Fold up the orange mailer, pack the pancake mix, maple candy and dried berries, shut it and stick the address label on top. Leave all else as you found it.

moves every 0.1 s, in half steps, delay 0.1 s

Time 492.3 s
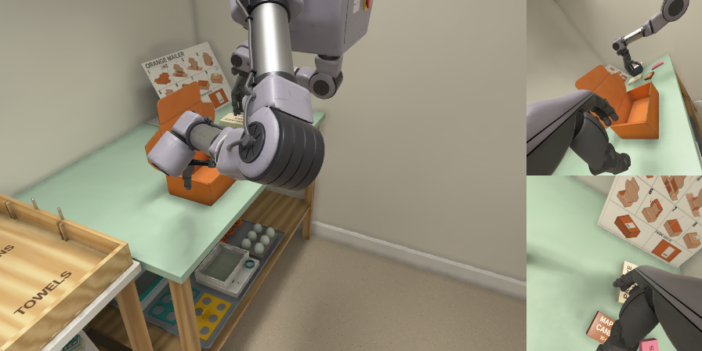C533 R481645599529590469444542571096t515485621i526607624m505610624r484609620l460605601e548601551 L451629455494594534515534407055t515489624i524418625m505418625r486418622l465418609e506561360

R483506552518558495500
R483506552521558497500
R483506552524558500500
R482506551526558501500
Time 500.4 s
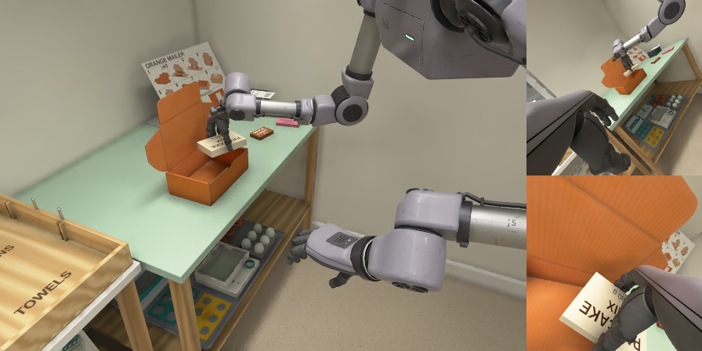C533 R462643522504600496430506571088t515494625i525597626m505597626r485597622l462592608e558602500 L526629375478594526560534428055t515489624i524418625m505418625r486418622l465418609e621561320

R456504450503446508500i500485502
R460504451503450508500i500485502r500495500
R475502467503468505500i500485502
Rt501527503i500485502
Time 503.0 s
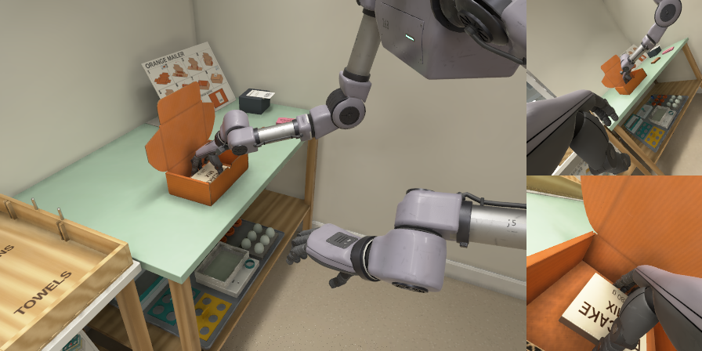C533 R454668513500600500410500544096t515490623i526602626m505602626r484602622l462595607e555602495 L526629375478594526560534428055t515489624i524418625m505418625r486418622l465418609e621561320

Rt500501501
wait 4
Ri500501499
hold
hold
Ri500502499
Ri500503499
hold
hold
Ri500503499
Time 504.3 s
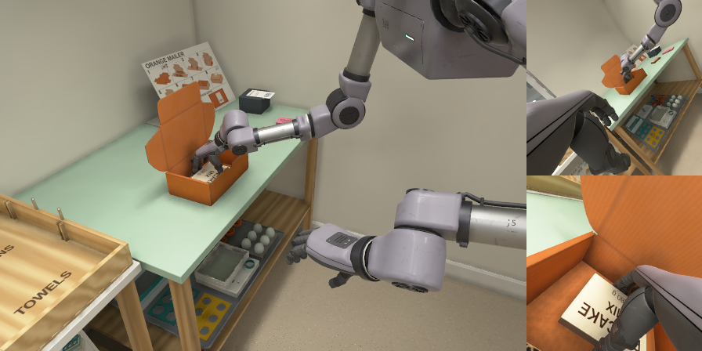C533 R454668513500600500410500544096t515490624i526602626m505602626r484602622l462596606e555602496 L526629375478594526560534428055t515489624i524418625m505418625r486418622l465418609e621561320

hold
Ri500503499
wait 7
Ri500501499
Ri500501500
Ri500501500
Ri500501500
Rt500499500i500501500m500503500r500503500l499503499
Rt500498500i500502500m500504500r500504500l499505497
Ri500502499l499506497
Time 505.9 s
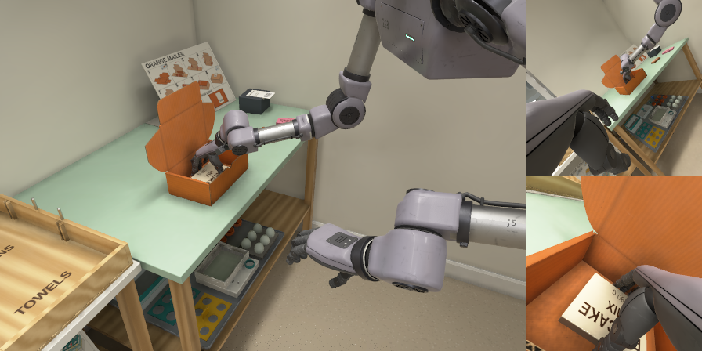C533 R454668513500600500410500544096t515489623i526603625m505604626r484605622l461597606e555602495 L526629375478594526560534428055t515489624i524418625m505418625r486418622l465418609e621561320

Ri500502499m500502499
hold
Rt500499500i500501500
Ri500501500
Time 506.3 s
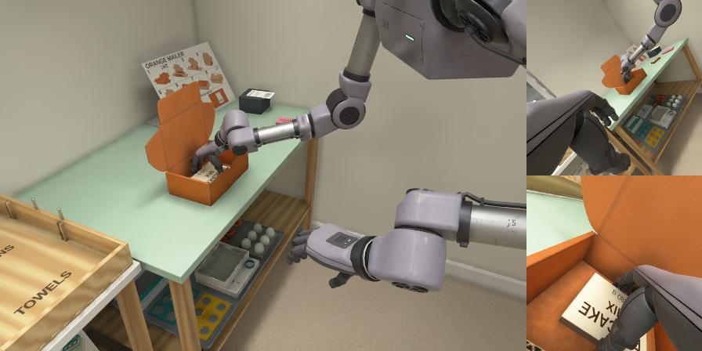C533 R454668513500600500410500544096t515488623i526605624m505606625r484606622l460602603e555602495 L526629375478594526560534428055t515489624i524418625m505418625r486418622l465418609e621561320

hold
hold
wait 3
R500482500
R500458500
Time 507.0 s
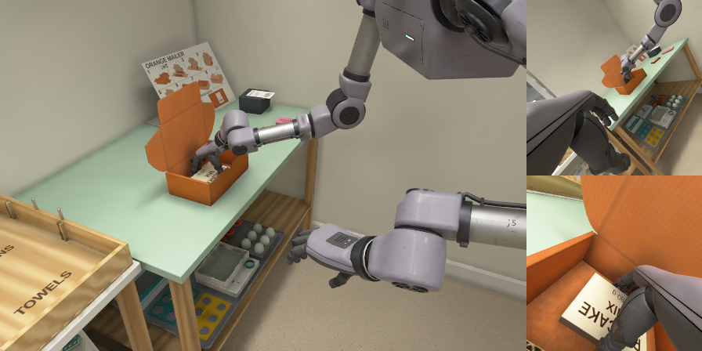C533 R454667513500600500410500544096t515488623i526606624m505606625r484606622l460602603e556602496 L526629375478594526560534428055t515489624i524418625m505418625r486418622l465418609e621561320

R500422503
R505396510
R525408541501506499500
R547438576501512499500
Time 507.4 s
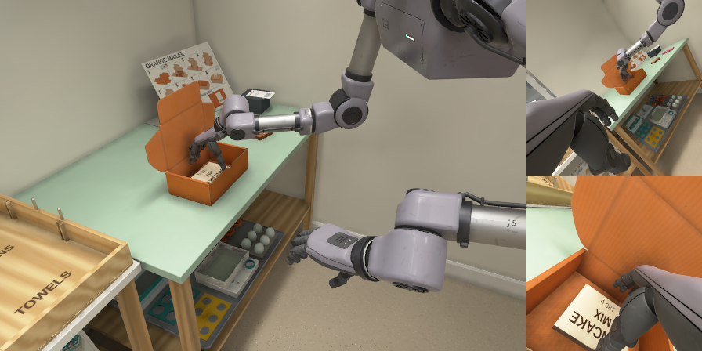C533 R455650515499600500410499544096t515488623i526606624m505606625r484606622l460602603e560602499 L526629375478594526560534428055t515489624i524418625m505418625r486418622l465418609e621561320

R564468602499518499500
R569486609499518499500
R571492613500518500500
R571496613500518500500t500501500i500498500m500499500r500499499l500499501
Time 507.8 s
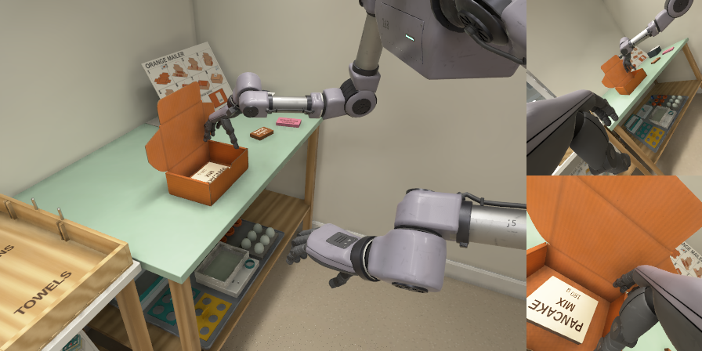C533 R468644536500600500416500555096t515488623i526606624m505606625r484606622l460602603e573598522 L526629375478594526560534428055t515489624i524418625m505418625r486418622l465418609e621561320

R566498612500518500500t500505501i500495501m500495500r500495499l501496502
R562500614501514499500t500508501i499492501m500492500r501492500l501494503
R554504617501510499500t500508501i499493501m500490500r501490500l501494503
R550510622500506500500t500507500i499494500m500494500r501494500
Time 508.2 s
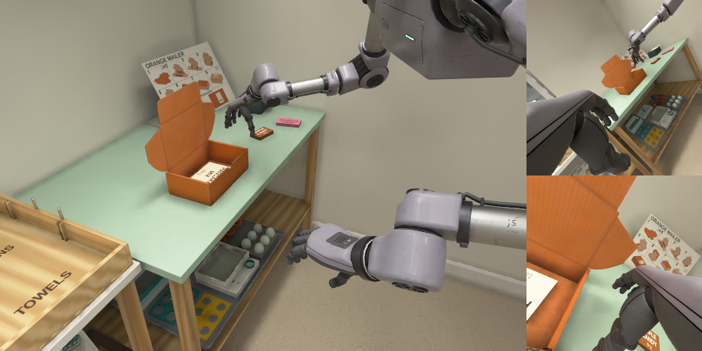C533 R482644559500600500423500564091t515494624i525599625m505600625r485600622l461598605e583581548 L526629375478594526560534428055t515489624i524418625m505418625r486418622l465418609e621561320

R544514622t500505500i500496500m500495500r500495500l500499501
R541516619t500502500i500501500m500499500l501497501
R536516610t500507501i500497500m500496500
R530514590t500501500i500498500m500498500
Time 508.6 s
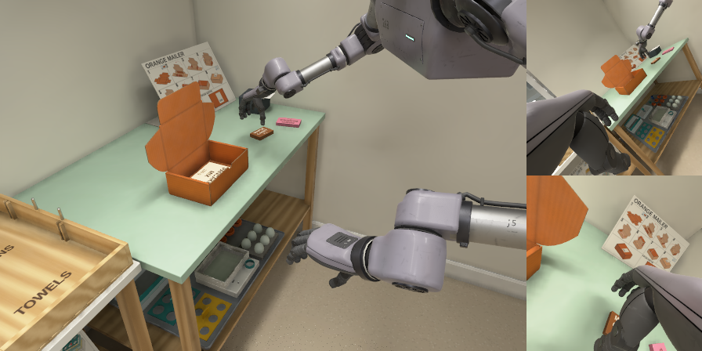C533 R491647585500600500424500565080t515500624i525596626m505595625r485593622l463592608e584563563 L526629375478594526560534428055t515489624i524418625m505418625r486418622l465418609e621561320

R521510564
R512506540
R508504521
R503502508
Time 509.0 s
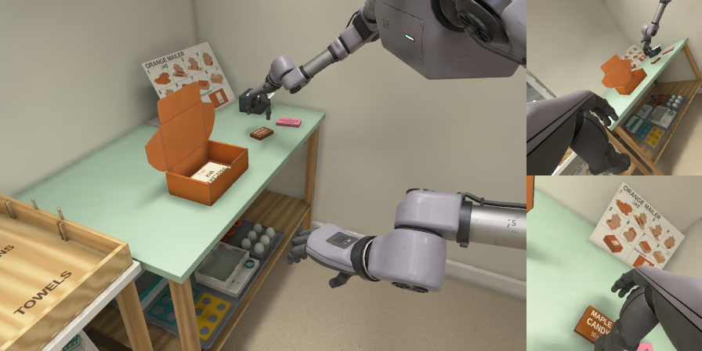C533 R495649597500600500424500565077t515501624i525593626m505593625r485593622l463589609e583560565 L526629375478594526560534428055t515489624i524418625m505418625r486418622l465418609e621561320

hold
hold
R500500500
hold
R501504501
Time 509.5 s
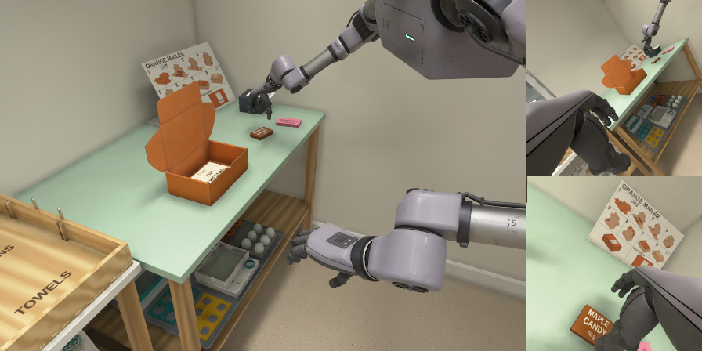C533 R495649598500600500424500565077t515501624i525593626m505593625r485593622l463589609e583560565 L526629375478594526560534428055t515489624i524418625m505418625r486418622l465418609e621561320

R506532502500502500500
R507562504
R506578500
R501574499t500502500i500499500m500498500r500498500l500499500
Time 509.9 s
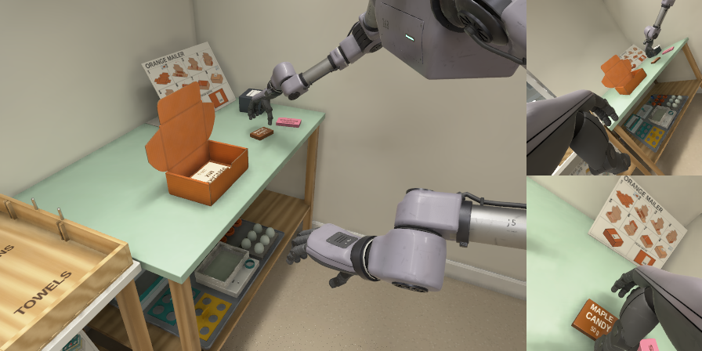C533 R496660598500600499425500566077t515501624i525593626m505593625r485593622l463589609e582572557 L526629375478594526560534428055t515489624i524418625m505418625r486418622l465418609e621561320

R499558499t500506500i500495500m500494500r500495500l501496500
R500544497t500509500i499492500m500491500r501492500l501493500
R500522500t500511500i499490500m500490500r501490500l501493499
R501508501t500511500i499490500m500489500r501489500l501494499
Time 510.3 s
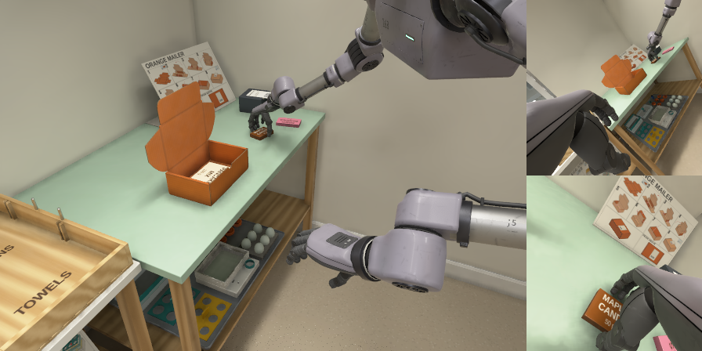C533 R496669598500600500425500566060t515509624i524585626m505584625r486585622l465580610e578580550 L526629375478594526560534428055t515489624i524418625m505418625r486418622l465418609e621561320

Rt500510500i499489500m500494500r501489500l500499499
Rt500499500i500495500m500499500r500495500l500498500
Rt500505500i500499500m500499500r500499500l501497500
Rt501519498i500494499m500496499r500498499
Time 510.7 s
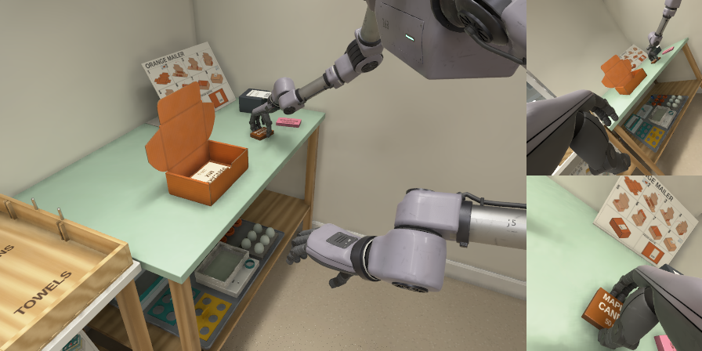C533 R496669598500600500425500566053t515511624i523579626m505579625r486578622l466577610e578580550 L526629375478594526560534428055t515489624i524418625m505418625r486418622l465418609e621561320

Rt502531494i499488498m500493499r500497499
R500496500t502532492i499485497m500492498
R499480501t503533492i499482497m500489498
R500458503l500498500
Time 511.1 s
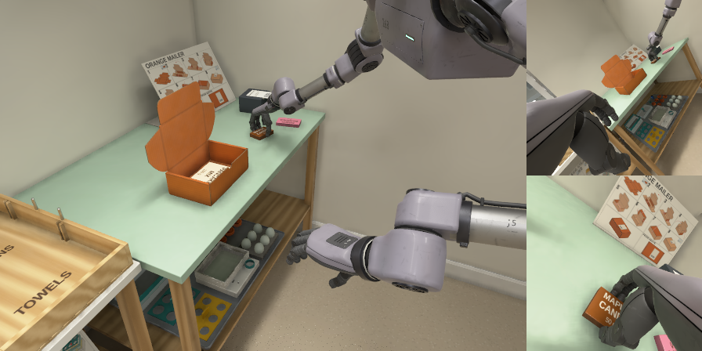C533 R496667598500600500425500566049t515515624i523579626m505580625r486579622l466575610e579579551 L526629375478594526560534428055t515489624i524418625m505418625r486418622l465418609e621561320

R502436504t502531493
R501418501t502530493i499483497
R500410500t502528494i499484497m500490498
R499416499t502526494i499485497
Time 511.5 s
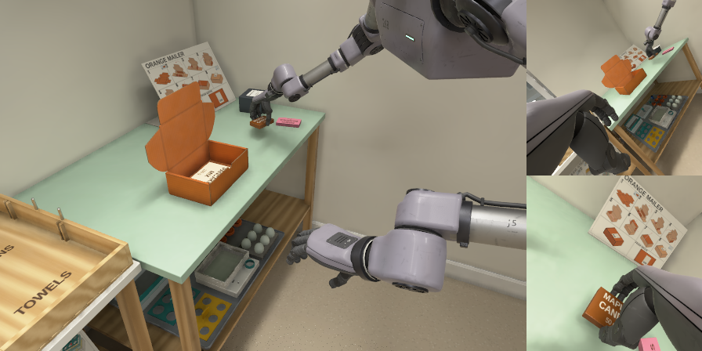C533 R496652599500600500425499566049t515515625i523579626m505579625r486579622l466573610e584564563 L526629375478594526560534428055t515489624i524418625m505418625r486418622l465418609e621561320

R499446499t502525495i499486498m500491498r500497500
R499480499t502524495i499487498
hold
hold
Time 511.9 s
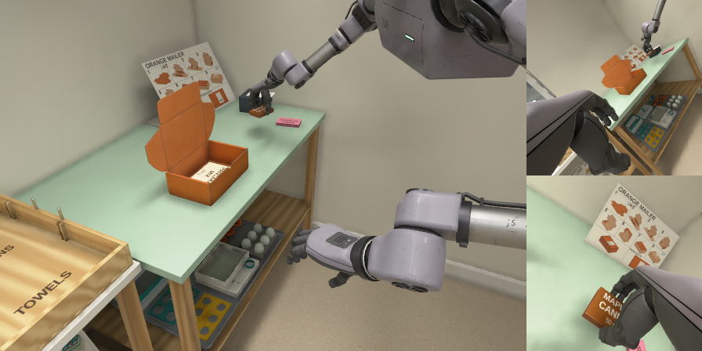C533 R496645598500600500425500566050t515514624i523579625m505579625r486579622l466573610e583553569 L526629375478594526560534428055t515489624i524418625m505418625r486418622l465418609e621561320

hold
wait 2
R500500503
hold
hold
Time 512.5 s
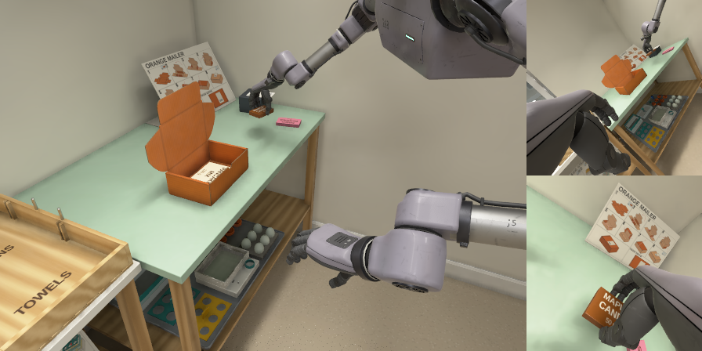C533 R496645599500600500425500566050t515514624i523579625m505579625r486579622l466573610e583553569 L526629375478594526560534428055t515489624i524418625m505418625r486418622l465418609e621561320

hold
R483498447500496500500
R465496394500490500500
R456496365500488500500
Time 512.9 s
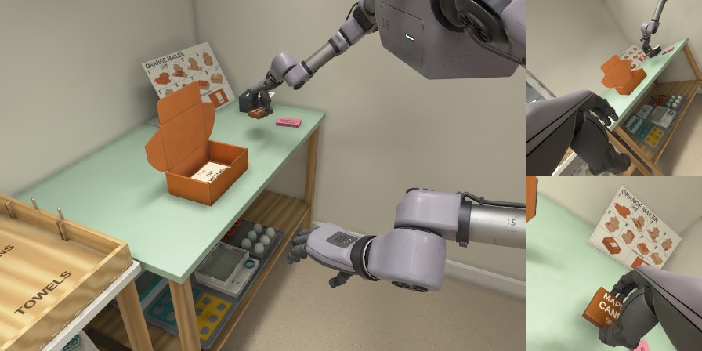C533 R493645588500600500423500563050t515514624i523579625m505579625r486579622l466573610e584558566 L526629375478594526560534428055t515489624i524418625m505418625r486418622l465418609e621561321

R458496369500488500500
R457496371500488500500t503525495
R457496371500488500500
R454496368500486500500
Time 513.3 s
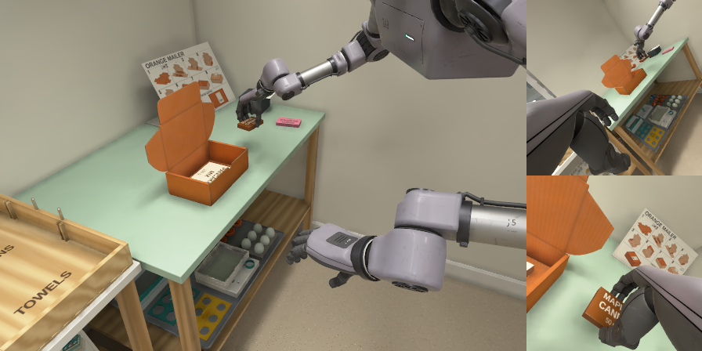C533 R484644561500600500418500557050t515514624i523579625m505579625r486579622l466573610e585579550 L526629375478594526560534427055t515489624i524418625m505418625r486418622l465418609e621561321

R453498373499488499500
R443498375499488499500
R433500379500488500500
R422500389500490500500
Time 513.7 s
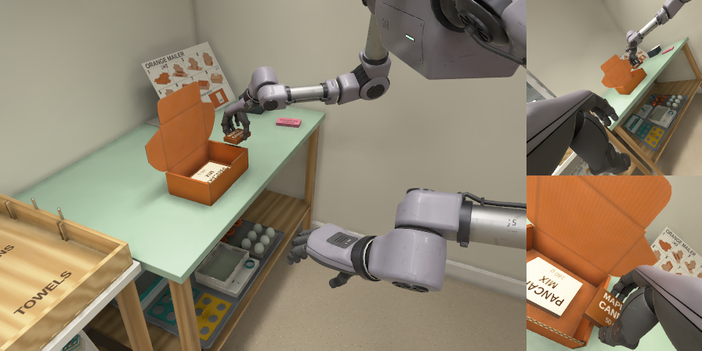C533 R472644535500600500413500549050t515514624i523579625m505579625r486579622l466573610e576598522 L526629375478594526560534427055t515489624i524418625m505418625r486418622l465418609e621561321

R416506396500492500500
R418518411499492501500
R429536424499492501500
R461560457t501526495i499486498r500497499
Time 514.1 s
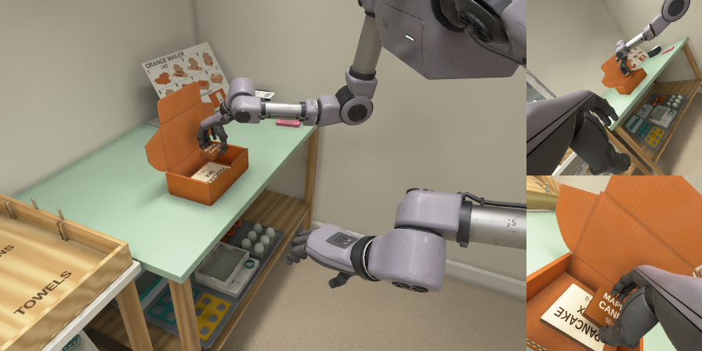C533 R456648516500600500410500544050t515514624i523579625m505579625r486579622l466573610e559602499 L526629375478594526560534428055t515489624i524418625m505418625r486418622l465418609e621561321

R486578485
R501570501
R502546504t501520497i499490499m500493499r500498500
R500520503t501507500i500497500m500498500r500499500
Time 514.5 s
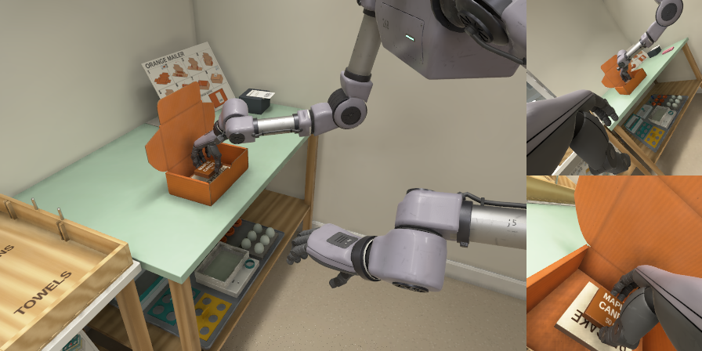C533 R454661513500600500410500543050t515514624i523579625m505579625r486579621l466573610e556602496 L526629375478594526560534428055t515489624i524418625m505418625r486418622l465418609e621561320

Rt501500500i500501500m500501500r500500501
R503502503t501500500r500501500l500501500
Rt500500499i500501500m500501500l500502500
Rt500499500i500501500m500501500r500502500
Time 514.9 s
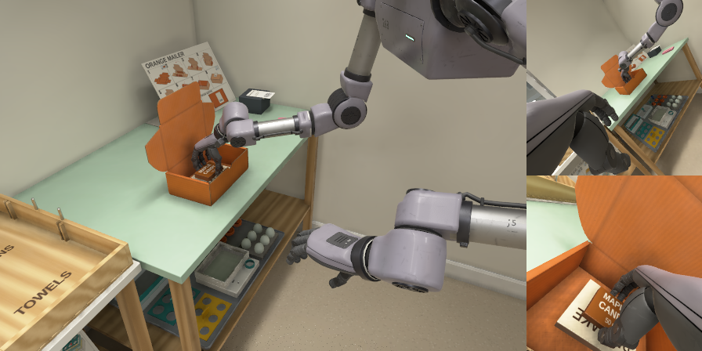C533 R454662514500600500410500543054t515512625i524581626m505581625r486580622l466574610e557602496 L526629375478594526560534428055t515489624i524418625m505418625r486418622l465418609e621561320

Rt500498500i500503500m500503500r500503500l499504500
Rt500493500i501506500m500506500r499506500l499506500
Ri501507500m500507500r499507500l498510500
Ri500504500m500504500r500505500
